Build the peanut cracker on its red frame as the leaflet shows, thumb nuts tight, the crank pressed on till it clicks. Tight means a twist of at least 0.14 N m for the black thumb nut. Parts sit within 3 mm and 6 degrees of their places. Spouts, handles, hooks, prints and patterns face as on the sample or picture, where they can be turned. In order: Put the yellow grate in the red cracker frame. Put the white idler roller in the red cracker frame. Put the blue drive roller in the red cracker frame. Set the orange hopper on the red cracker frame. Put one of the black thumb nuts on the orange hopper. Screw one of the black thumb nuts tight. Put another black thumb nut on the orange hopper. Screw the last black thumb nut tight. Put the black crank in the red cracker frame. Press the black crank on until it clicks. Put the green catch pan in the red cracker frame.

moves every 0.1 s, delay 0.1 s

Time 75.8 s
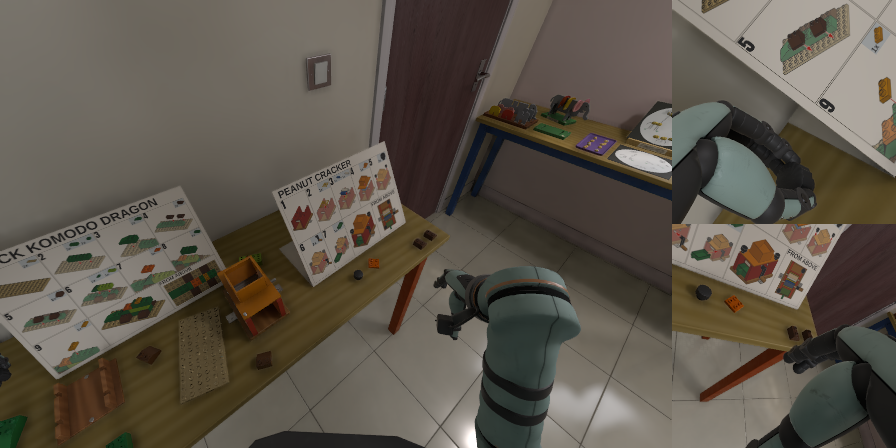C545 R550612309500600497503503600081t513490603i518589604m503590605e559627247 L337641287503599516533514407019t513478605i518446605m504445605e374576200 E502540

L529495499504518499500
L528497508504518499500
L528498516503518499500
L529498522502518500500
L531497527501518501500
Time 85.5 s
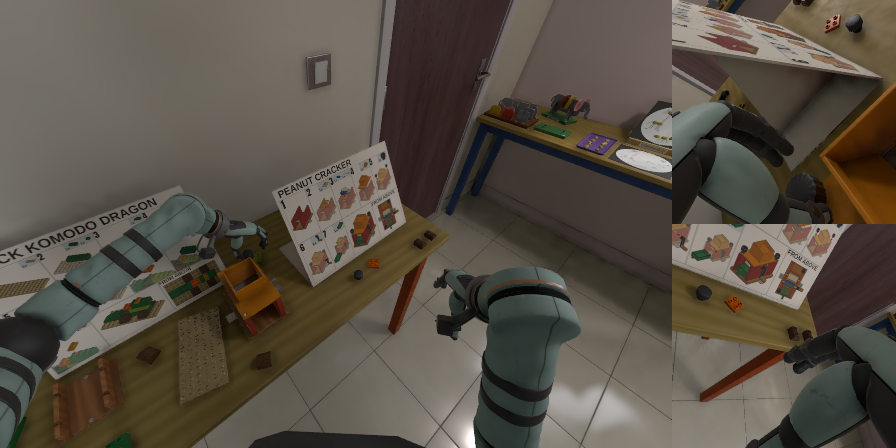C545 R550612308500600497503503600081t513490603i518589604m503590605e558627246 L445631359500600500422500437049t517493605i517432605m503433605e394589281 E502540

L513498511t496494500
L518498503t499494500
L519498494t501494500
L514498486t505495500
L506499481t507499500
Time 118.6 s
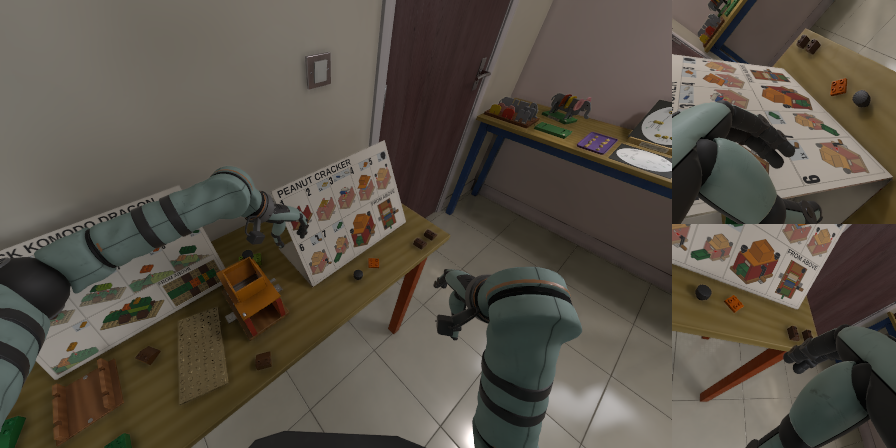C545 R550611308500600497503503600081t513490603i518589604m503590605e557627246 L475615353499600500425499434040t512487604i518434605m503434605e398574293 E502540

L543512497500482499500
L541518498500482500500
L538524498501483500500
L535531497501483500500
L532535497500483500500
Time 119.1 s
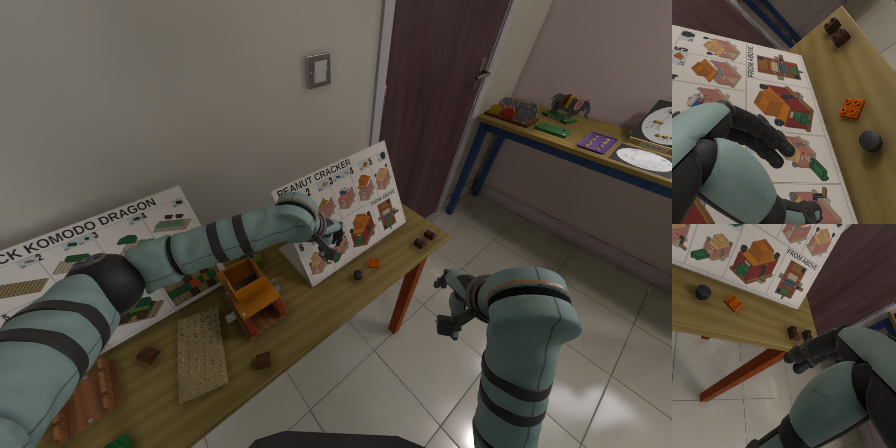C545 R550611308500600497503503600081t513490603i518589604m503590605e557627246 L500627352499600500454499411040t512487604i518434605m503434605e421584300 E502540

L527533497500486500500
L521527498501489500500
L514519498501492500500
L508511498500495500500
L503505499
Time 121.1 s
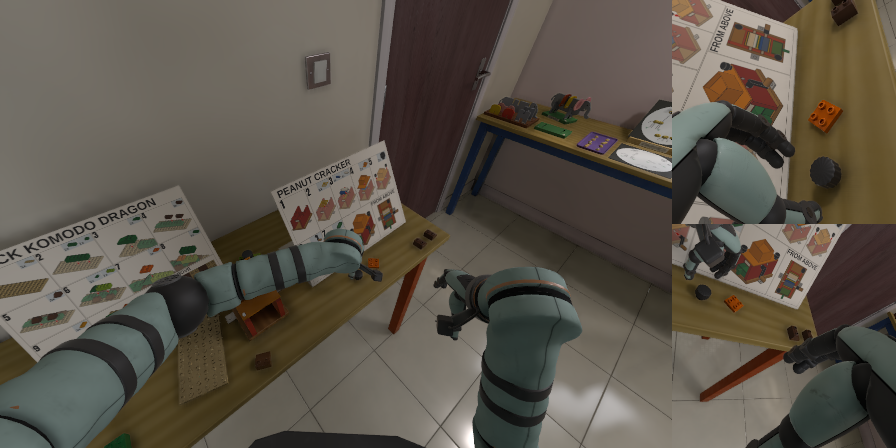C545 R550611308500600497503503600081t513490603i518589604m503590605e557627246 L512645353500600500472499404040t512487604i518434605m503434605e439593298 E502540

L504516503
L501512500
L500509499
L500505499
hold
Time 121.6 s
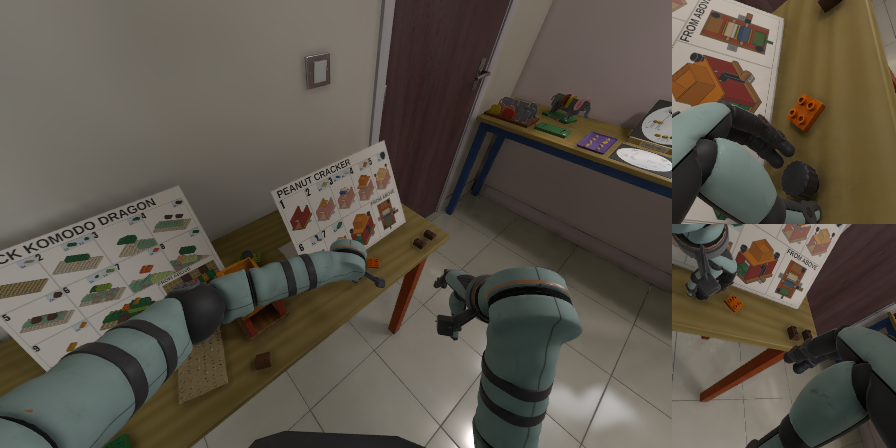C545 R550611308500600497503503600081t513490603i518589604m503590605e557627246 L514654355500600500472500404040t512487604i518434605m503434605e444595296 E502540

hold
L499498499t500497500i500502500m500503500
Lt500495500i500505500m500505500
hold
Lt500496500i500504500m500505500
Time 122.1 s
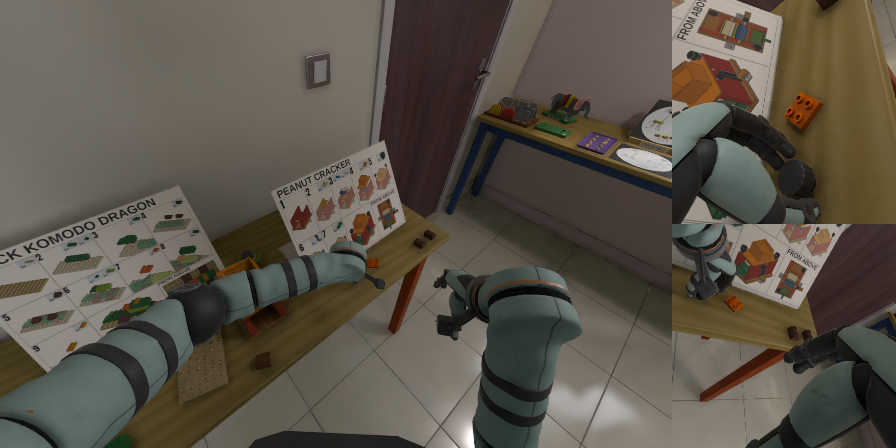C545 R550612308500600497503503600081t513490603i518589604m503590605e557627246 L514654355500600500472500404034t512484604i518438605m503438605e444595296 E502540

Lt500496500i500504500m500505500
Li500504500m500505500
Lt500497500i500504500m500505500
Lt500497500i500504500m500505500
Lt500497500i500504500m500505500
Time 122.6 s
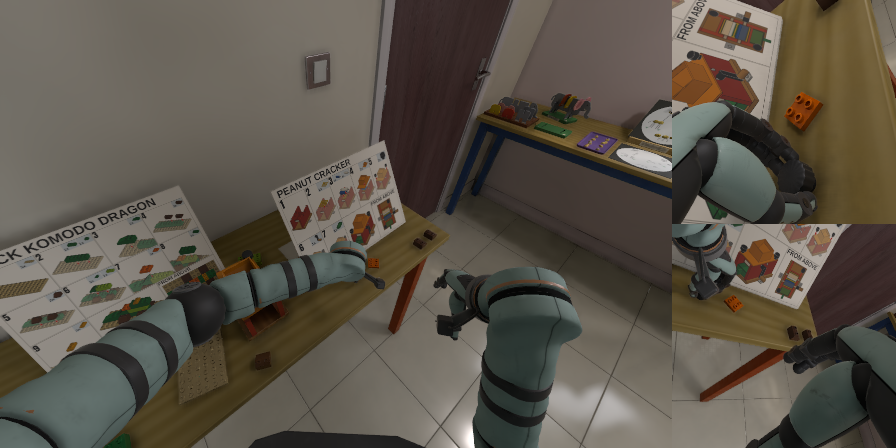C545 R550612308500600497503503600081t513490603i518589604m503590605e557627246 L514654355500600500472500404023t512480604i518443605m503445605e444595296 E502540

Lt500501500i500504500m500500499
Lt501496499i500501499m500501499
Lt501491498i499503499m500502499
Lt501489498i499504499
Lt501492498i500504499
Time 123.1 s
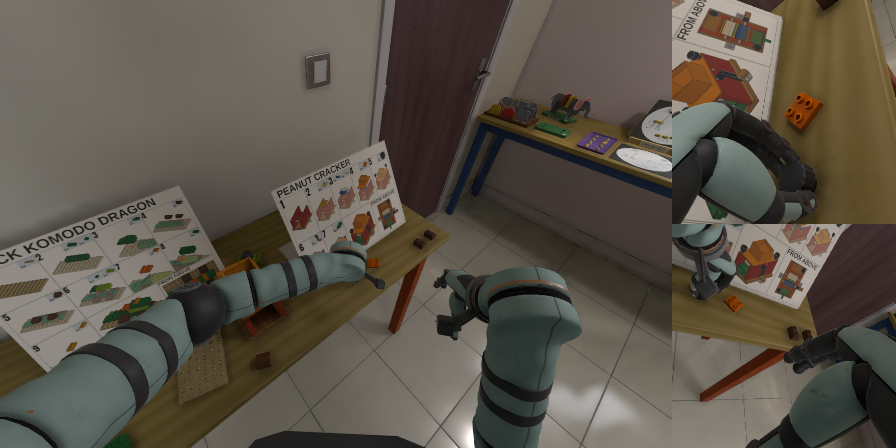C545 R550612308500600497503503600081t513490603i518589604m503590605e557627246 L514654355500600500472500404021t513479604i518445605m503446605e444595296 E502540

Lt500493499i500505499m500504499
Li500506499
Lt500492499
L500497499t500490498i500506498m500504499
L500492499
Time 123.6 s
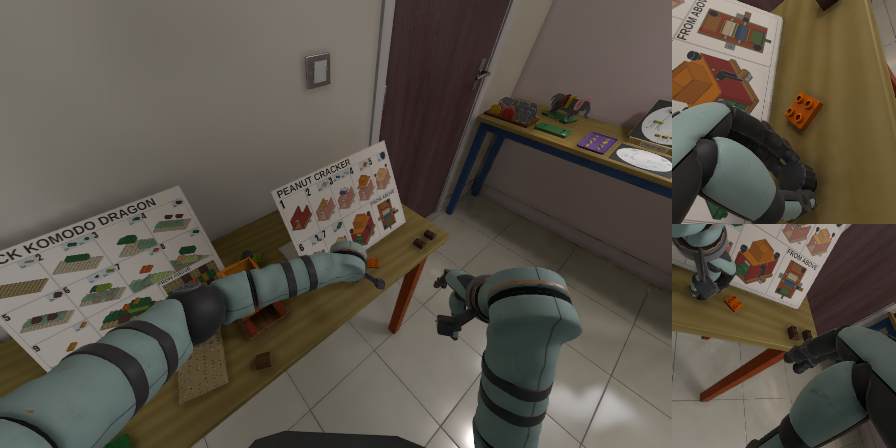C545 R550611308500600497503503600081t513490603i518589604m503590605e557627246 L514654355500600500472500404020t513479604i518445605m503447605e444595296 E502540

L499485499
L499475499
L496466497500501500500t501489497e488488508
L485462490500505500500i499506498m501504498
L473461483500509500500t501488497i499507498m501505498
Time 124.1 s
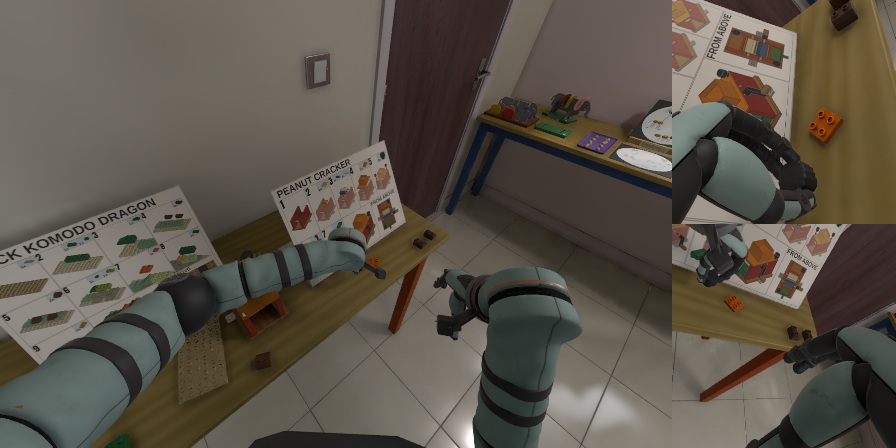C545 R550612308500600497503503600081t513490603i518589604m503590605e557627246 L511640354500600501469501405019t513478604i518445605m503447605e436591299 E502540

L466461480500510500500i499508498
L463463478500511500500
L460469476500512500500
L458476474499512500500
L455485472499511500500
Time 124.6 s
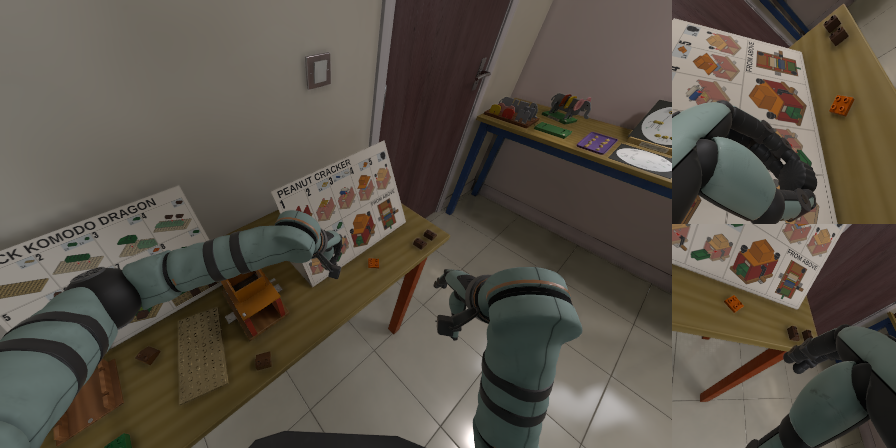C545 R550612308500600497503503600081t513490603i518589604m503590605e557627246 L494624343501600502452502412019t513478604i518445605m503447605e415586297 E502540

L453492471500511500500
L453498471500512500500
L453503472499511500500
L453507472499511500500
L454510472500512500500
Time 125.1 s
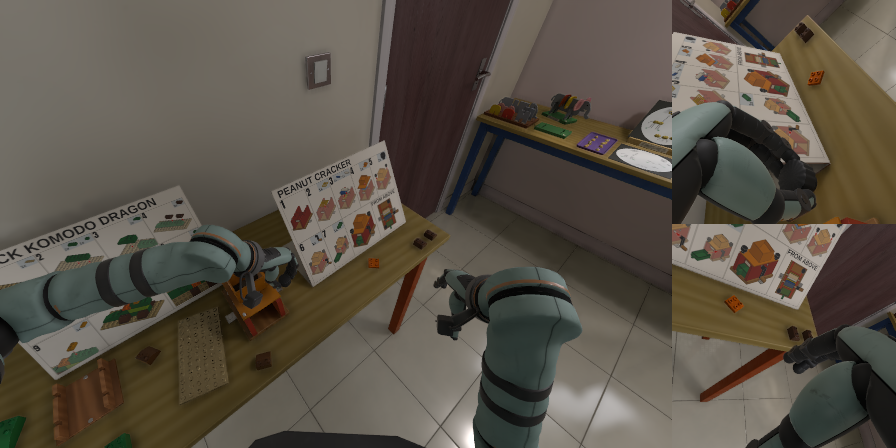C545 R550611308500600497503503600081t513490603i518589604m503590605e558627246 L469622328501600502435503424019t513478604i518445605m503447605e388579281 E502540

L459512474500511500500
L465511478499509500500
L475508485499506500500
L485505491500503500500
L494502495
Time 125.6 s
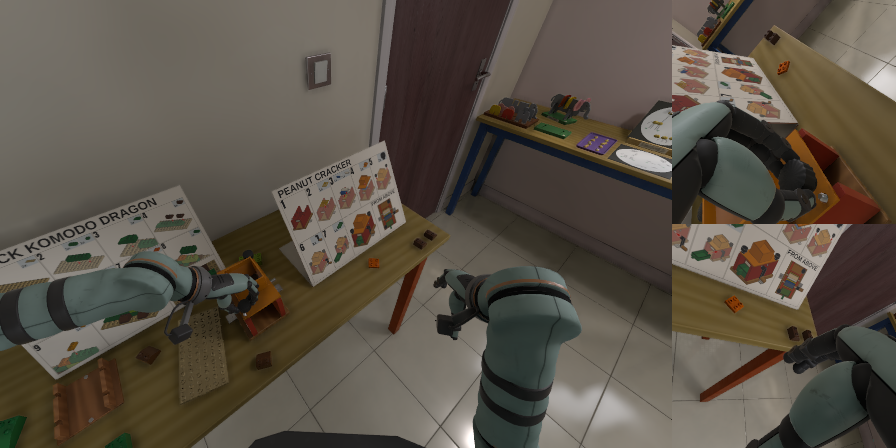C545 R550611308500600497503503600081t513490603i518589604m503590605e558627246 L450628318502600502423503436019t513478604i518445605m503447605e372568263 E502540

hold
L500499499499501501500
hold
L501498499500500500500
hold
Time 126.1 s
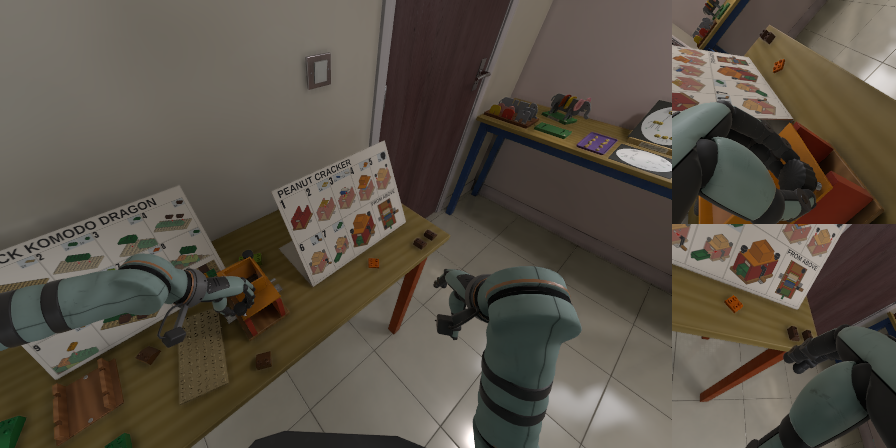C545 R550611308500600497503503600081t513490603i518589604m503590605e558627246 L449628317502600502422502437019t513478604i518445605m503447605e371567261 E502540

hold
L501499499501500499500
L502499499
L501500499500499499500
L501500499
L501501499
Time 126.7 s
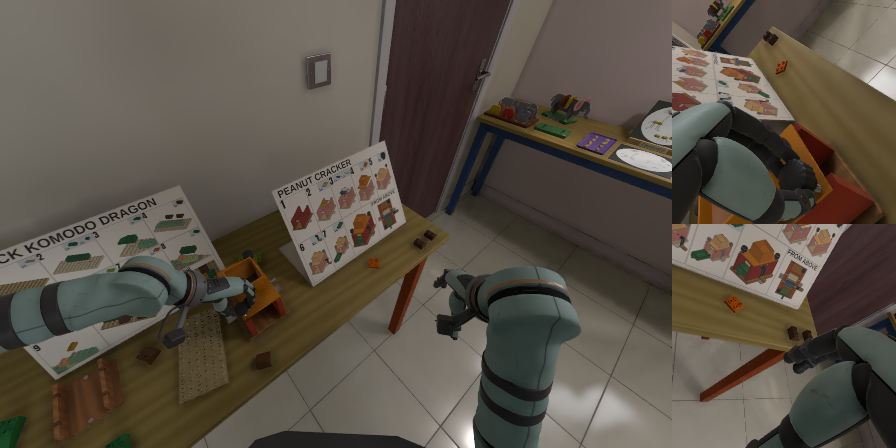C545 R550611308500600497503503600081t513490603i518589604m503590605e558627246 L449629317503600502423504436019t513478604i518445605m503447605e371567261 E502540

L501502499
L501503499
L501503499
L501502499
L501502499500502500500
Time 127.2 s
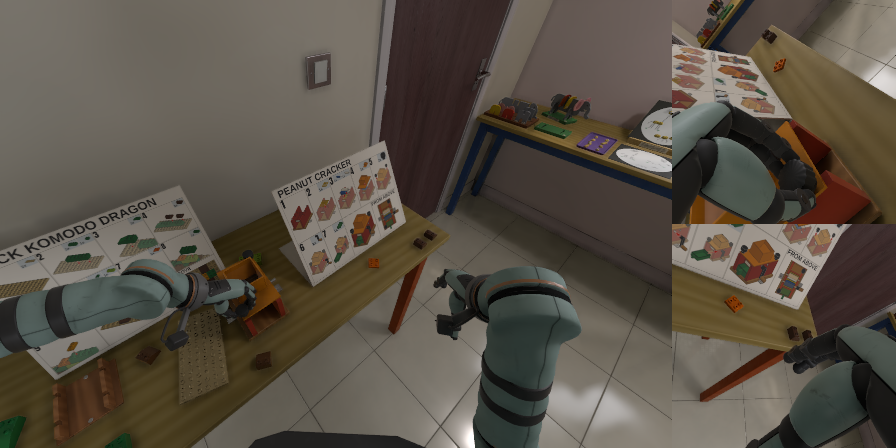C545 R550611308500600497503503600081t513490603i518589604m503590605e558627246 L449631317504600502423504436019t512478604i518445605m503447605e372569261 E502540

L501501499500511500500
L501500499500521501500
L500501499500531501500
L500500499500537500500
L501500499500535499500
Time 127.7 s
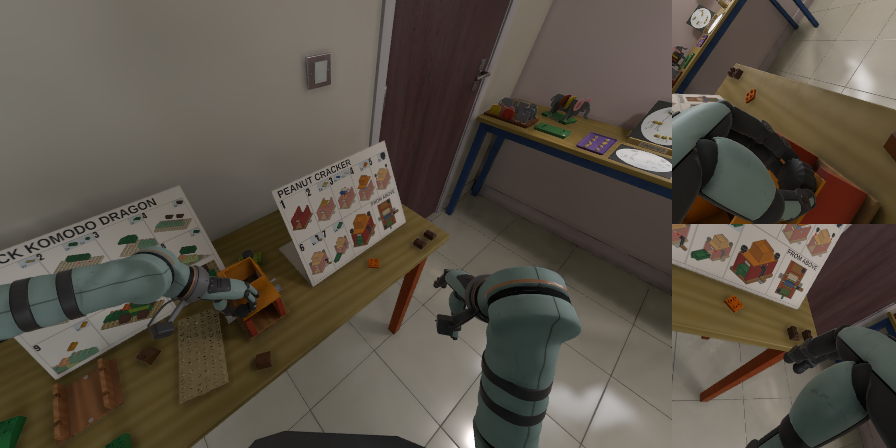C545 R550612308500600497503503600081t513490603i518589604m503590605e558627246 L449631317503600501405503468019t513478604i518445605m503447605e372566265 E502540

L501500499500528499500
L501499499500516500500
hold
Lt499489497
hold
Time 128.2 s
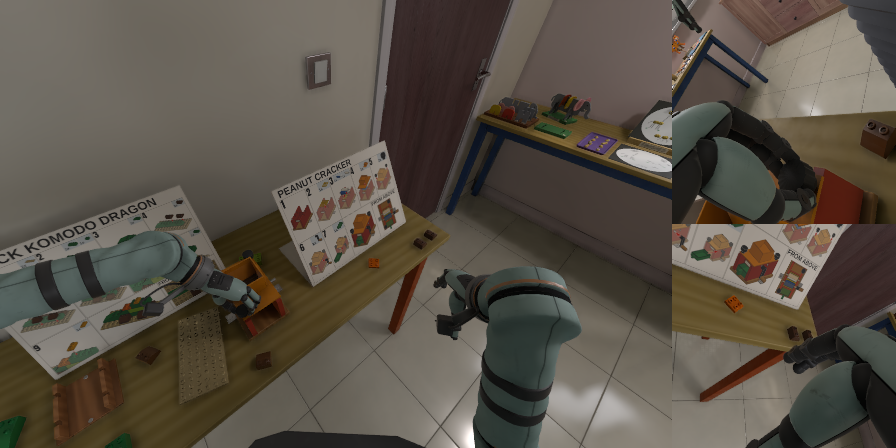C545 R550611308500600497503503600081t513490603i518589604m503590605e558627246 L449631317504600500400504501019t513478604i518445605m503447605e376568270 E502540

Lt499491498i500505499m500504499
Lt500497500i500502500m500501500
Lt501500500i500499500m500499500
Lt501501500i500499500m500499500
Lt501502500i500498500m500498500
Lt500502500i500497500m500497500
Lt500506500i500494500m500493500
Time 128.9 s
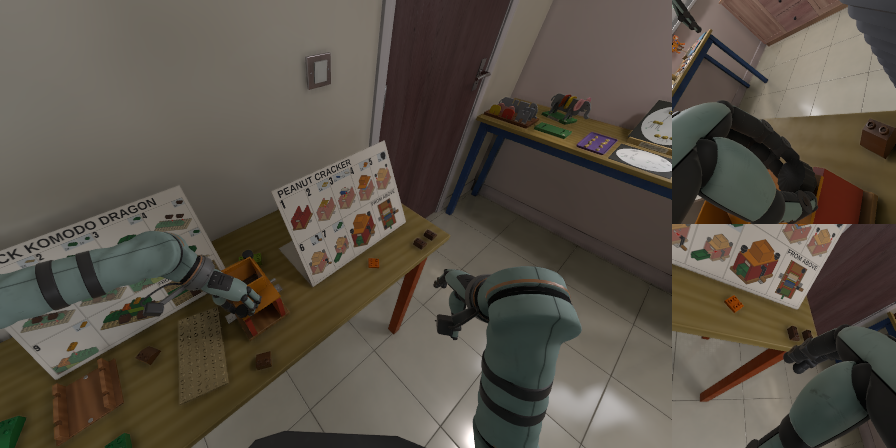C545 R550611308500600497503503600081t513490603i518589604m503590605e558627246 L449631317504600500400504501023t513480604i518443605m503446605e376568270 E502540

Lt500509500i500490500m500488500
Lt500507500
hold
hold
hold
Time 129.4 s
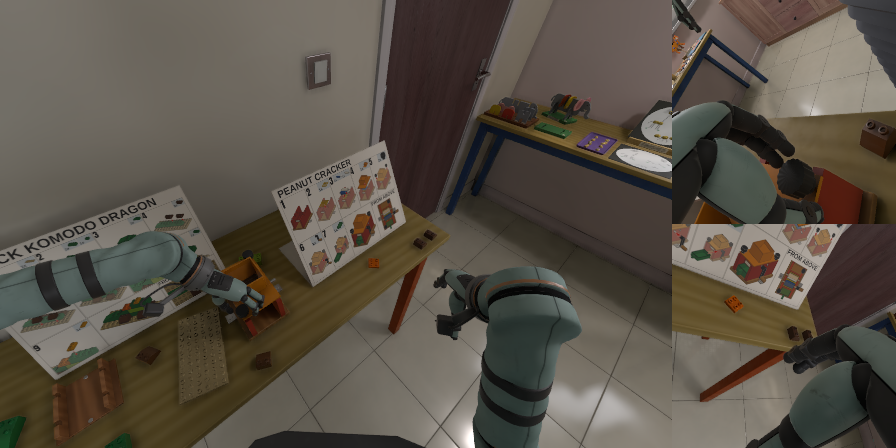C545 R550611308500600497503503600081t513490603i518589604m503590605e558627246 L449631317504600500400504501043t513489604i518433605m503433605e376568270 E502540

L502498500500499500500
L507497508500492501500
L513496515500485502500
L518497513500482502500
L520498507501483502500
L519498499501486501500
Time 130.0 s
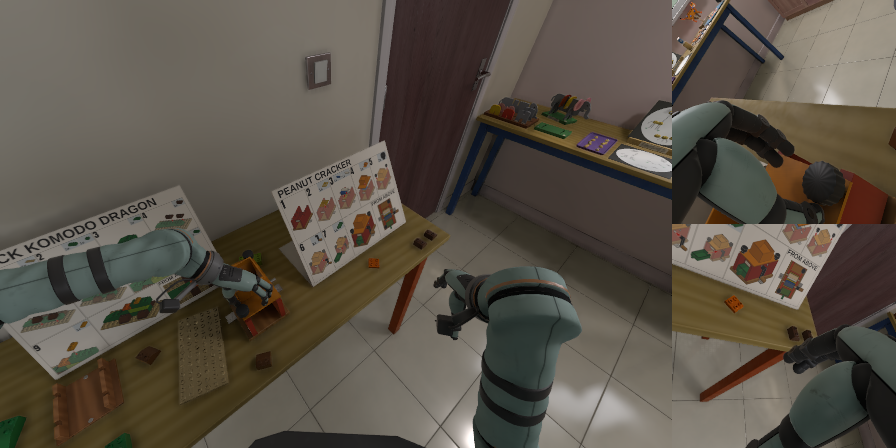C545 R550611308500600497503503600081t513490603i518589604m503590605e558627246 L454631322502600500402502482044t512489604i518433605m503433605e378569273 E502540

L515498491500490500500
L508498484500494500500
L499499481t505501501
L490500484t505504501
L483501490t504507501
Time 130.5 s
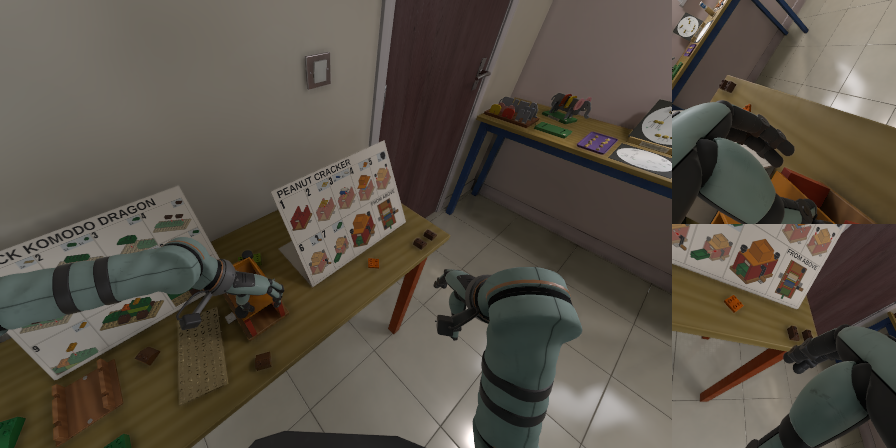C545 R550612308500600497503503600081t513490603i518589604m503590605e557627246 L459630318501600501406501467038t511483604i518433605m503433605e377568273 E502540

L481501500t501509500
L484500509t498509500
L492499515t495507500
L501499517t493503500
L510498513t494499500
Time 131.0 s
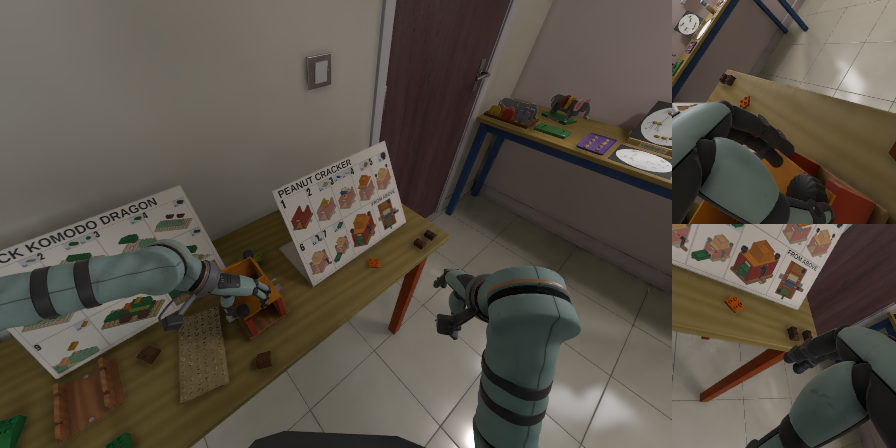C545 R550611308500600497503503600081t513490603i518589604m503590605e558627246 L453631319501600500406501466049t517494605i518433605m503433605e376566270 E502540

L515498507t496496500
L511498502t498495500
Lt500495500
L501498498t501495499
Lt502496499
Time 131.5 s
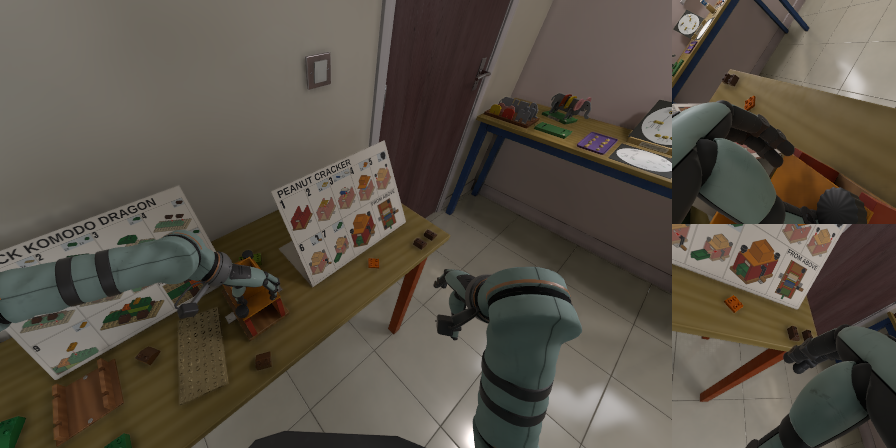C545 R550611308500600497503503600081t513490603i518589604m503590605e558627246 L457631323501600500406501467046t510491605i518433605m503433605e378568274 E502540

hold
L501499499t502499500
L502499499
Lt502500501
hold
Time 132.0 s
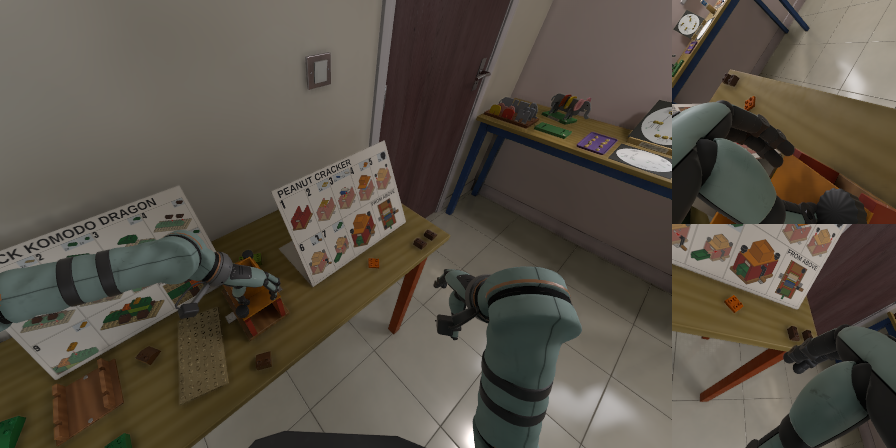C545 R550611308500600497503503600081t513490603i518589604m503590605e558627246 L457631323501600500406501467043t511488604i518433605m503433605e379568274 E502540

L501499498t503500501
hold
hold
L507499493t503501500
L512499488
L508499483t505502500
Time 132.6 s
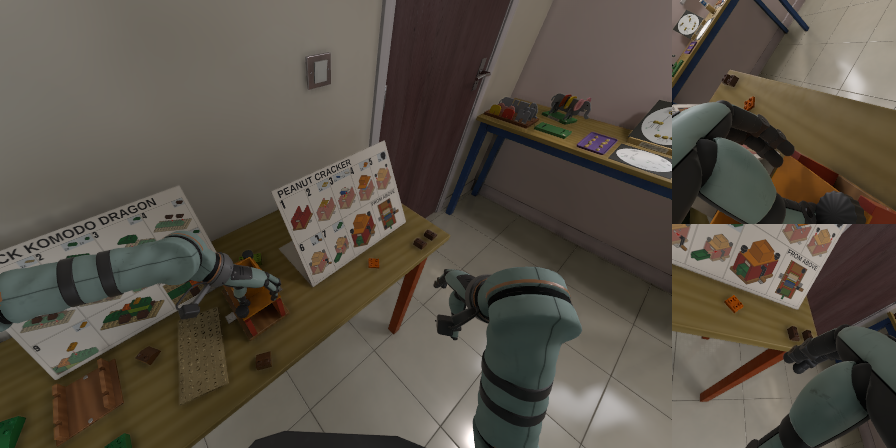C545 R550611308500600497503503600081t513490603i518589604m503590605e558627246 L458631322501600500406501467042t511487605i518433605m503433605e379569274 E502540

L500499481t505503500
L490499485t504505500
L484499492t501506500
L484499501
L487499509t497503500
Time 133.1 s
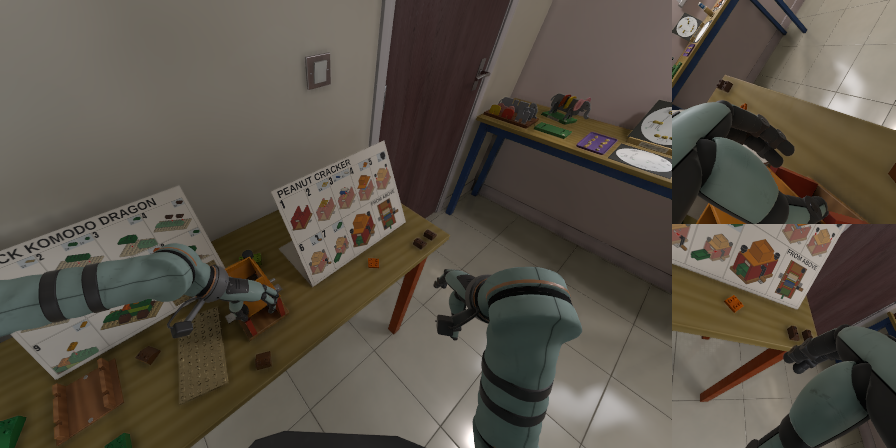C545 R550611308500600497503503600081t513490603i518589604m503590605e557627246 L456631316500600501406501467043t517488604i518433605m503433605e376567271 E502540

L494499515t496501500
L502498517t494499500
L511498514t494496500
L517498507t496493500
L518498498t499492500
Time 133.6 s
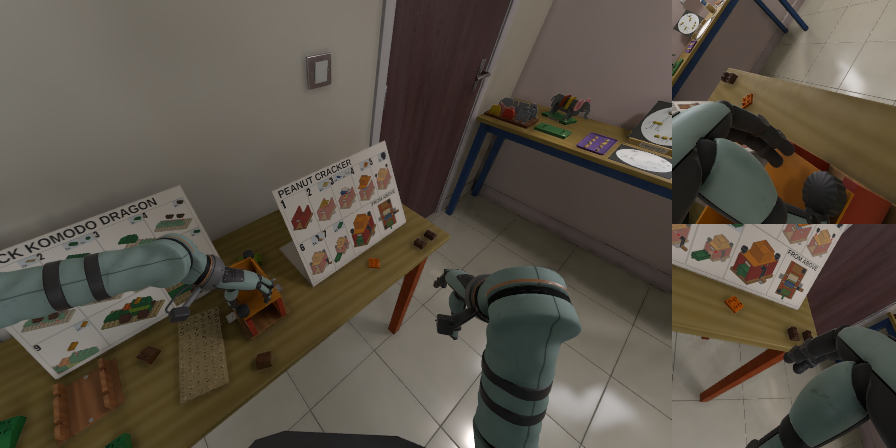C545 R550611308500600497503503600081t513490603i518589604m503590605e558627246 L455631323501600500406501467049t510494604i518433605m503433605e378568274 E502540

L516498489t502493500
L509498483t504495500
L500499481t505498501
L491499485t505502501
L485499491t504505501
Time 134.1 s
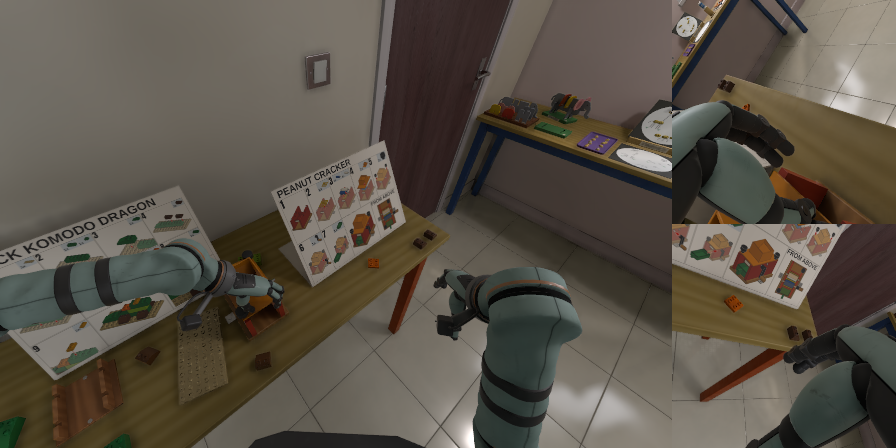C545 R550612308500600497503503600081t513490603i518589604m503590605e557627246 L459631317500600500406501467037t510482604i518433605m503433605e377569273 E502540

L483500500t502508501
L485500509t498509500
L492499516t496508500
L501499518t492504500
L511499514t492498500
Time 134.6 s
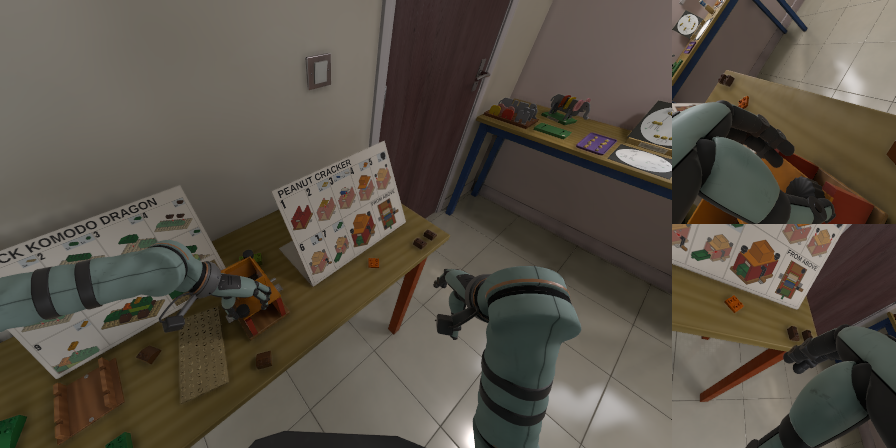C545 R550611309500600497503503600081t513490603i518589604m503590605e558627247 L453631319501600500406501466048t519493605i518433605m503433605e376566271 E502540

L517498507t494495500
L518497498t498493500
L516498489t501493500
L509498483t504494500
L500498481t506497500
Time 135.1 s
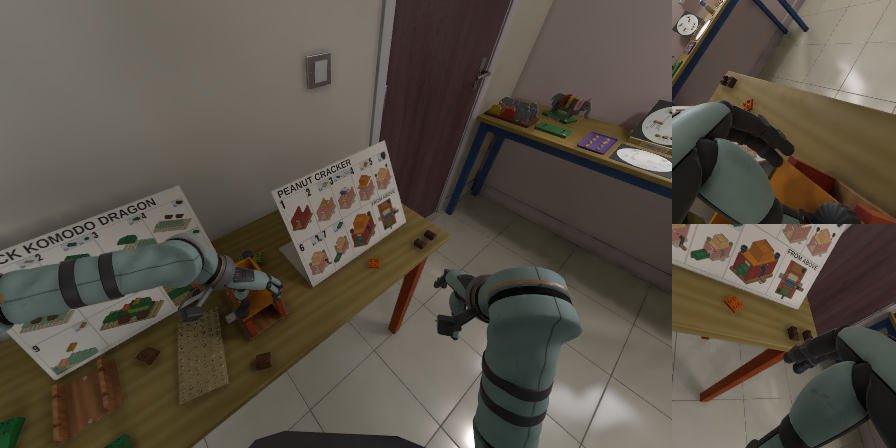C545 R550612308500600497503503600081t513490603i518589604m503590605e558627245 L459631321500600500406501467044t506489604i518433605m503433605e379569274 E502540

L491499484t507502500
L485500491t505506500
L483500501t502508501
L485500509t499509501
L492499515t496507501
